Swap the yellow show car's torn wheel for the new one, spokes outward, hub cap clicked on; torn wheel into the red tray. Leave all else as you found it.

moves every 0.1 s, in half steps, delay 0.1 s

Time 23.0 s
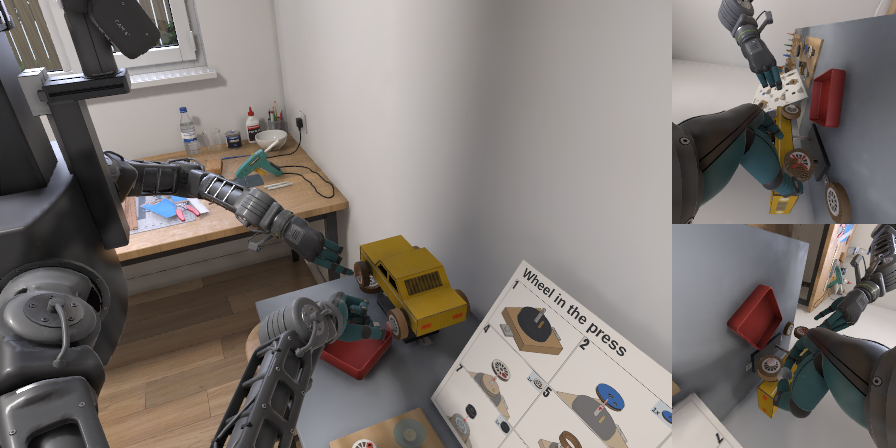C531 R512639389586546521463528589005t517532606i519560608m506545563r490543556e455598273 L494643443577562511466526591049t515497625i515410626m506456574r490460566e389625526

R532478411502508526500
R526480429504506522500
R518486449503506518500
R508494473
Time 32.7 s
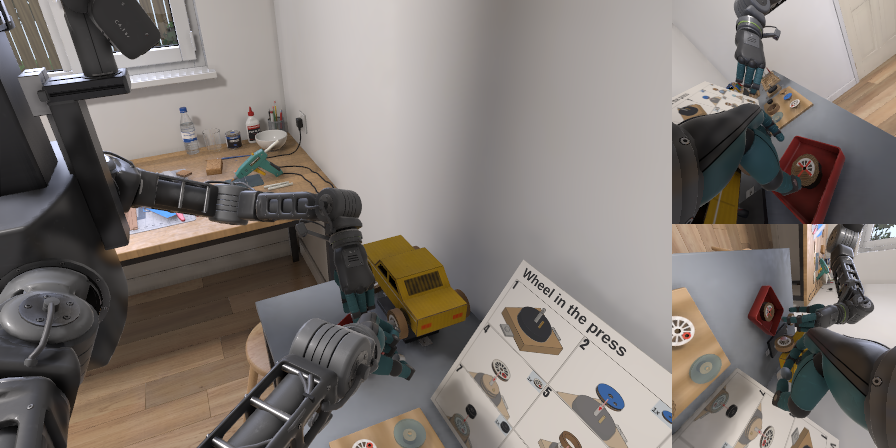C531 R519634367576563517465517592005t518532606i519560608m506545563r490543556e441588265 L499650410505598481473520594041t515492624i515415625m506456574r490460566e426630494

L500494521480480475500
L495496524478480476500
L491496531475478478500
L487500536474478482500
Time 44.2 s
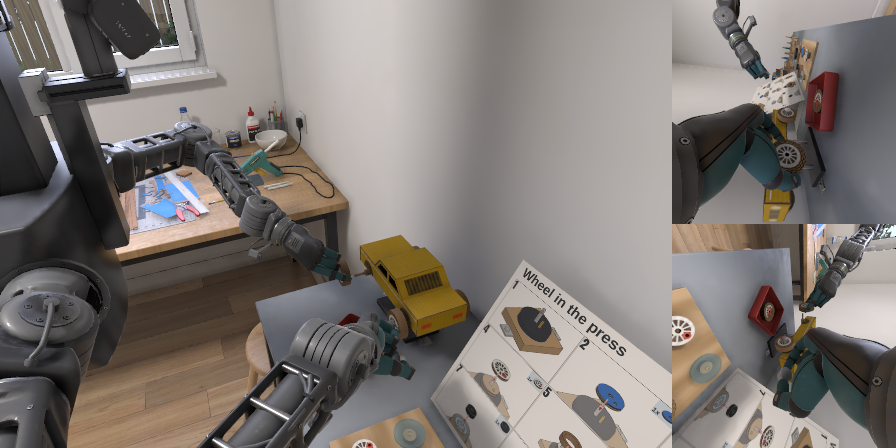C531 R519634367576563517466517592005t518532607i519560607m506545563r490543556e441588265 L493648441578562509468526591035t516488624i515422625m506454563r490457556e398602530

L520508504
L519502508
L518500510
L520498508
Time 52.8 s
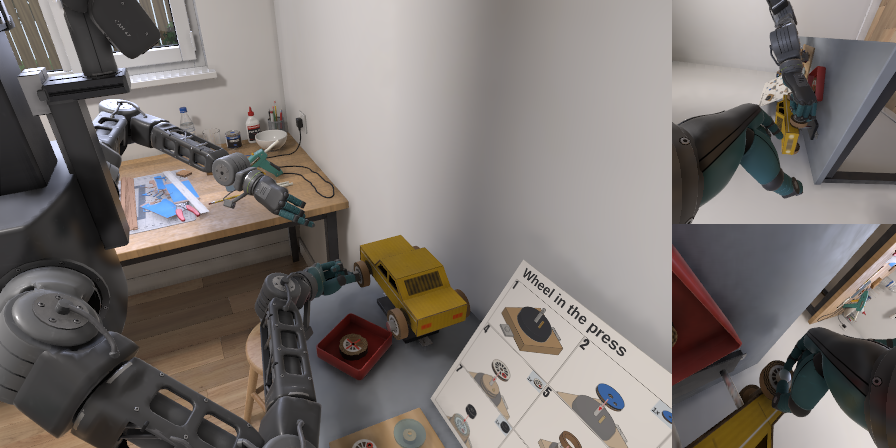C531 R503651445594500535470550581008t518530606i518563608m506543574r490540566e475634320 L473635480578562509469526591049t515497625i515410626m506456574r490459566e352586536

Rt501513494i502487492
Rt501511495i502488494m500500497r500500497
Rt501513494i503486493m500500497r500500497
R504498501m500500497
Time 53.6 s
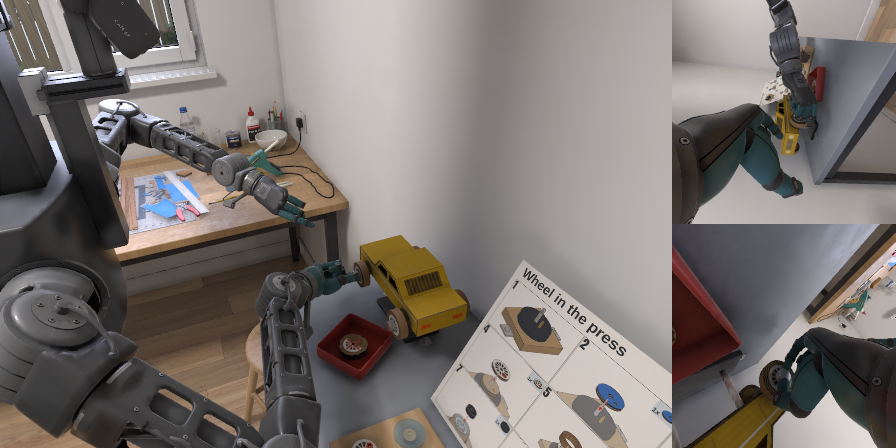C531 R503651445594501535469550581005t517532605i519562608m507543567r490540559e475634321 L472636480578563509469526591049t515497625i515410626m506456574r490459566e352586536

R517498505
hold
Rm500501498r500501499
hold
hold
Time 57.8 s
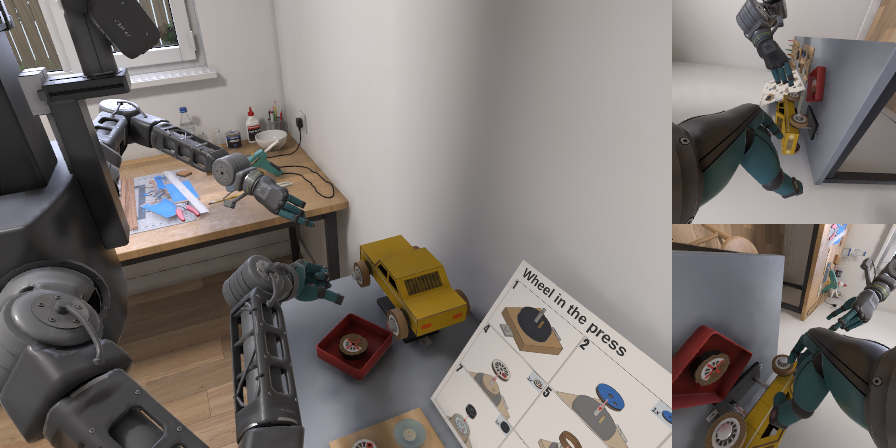C531 R492640416585549520464526590031t515515608i516579609m506543574r490540566e472622299 L473635480578562509469526591049t515497625i515410626m506456574r490459566e352586536

R504480459502508528500
R504486472502506520500
R503492484501504511500
hold
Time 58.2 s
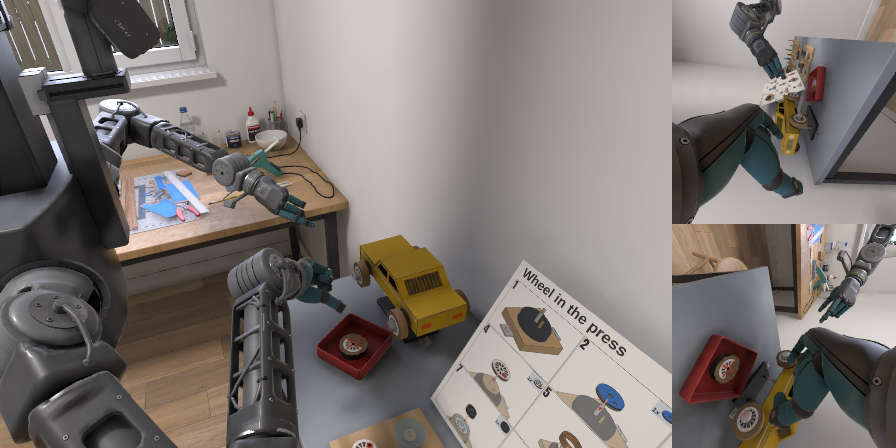C531 R493636408576563517465517592031t515515608i516579609m506543574r490540566e470614291 L473636480578562509469526591049t515497625i515410626m506456574r490459566e352586536

hold
hold
hold
hold
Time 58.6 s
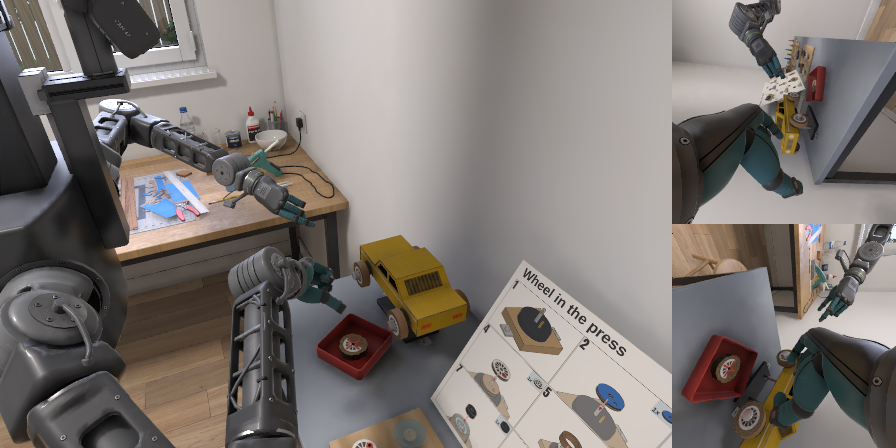C531 R493636408575563517465517592031t515515608i516579609m506543574r490540566e470614290 L473635480578562509469526591049t515497625i515410626m506456574r490459566e352586536

hold
hold
hold
hold
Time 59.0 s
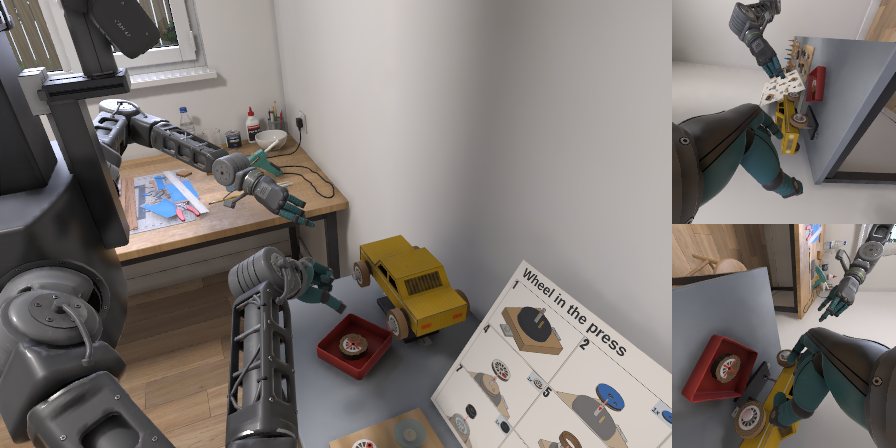C531 R493636408576563517465517592031t515515608i516579609m506543574r490540566e470614290 L473635480578562509469526591049t515497625i515410626m506456574r490459566e352586536

done
